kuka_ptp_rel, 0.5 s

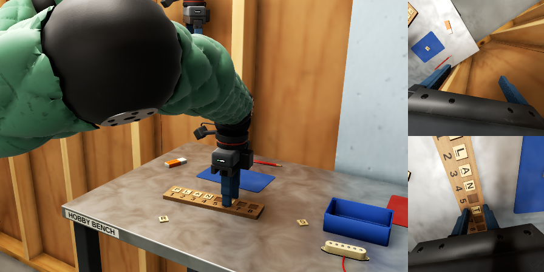R joints 113 21 -118 94 -70 70 -77, 801 13 23, 0 0 -100, 62 79 0, 32. L joints 131 53 -117 86 113 -98 29, 809 444 299, 0 0 -100, 0 100 0, 110. Torso joints 560. Camera 565 -759 434, 21 92 -32, 97 -22 0

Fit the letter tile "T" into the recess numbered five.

R: PTP_REL {A1 -0.08, A2 -0.07, A3 -0.02, A4 -0.09, A5 0.00, A6 0.02, A7 0.01}
R: GRIP(0.0)
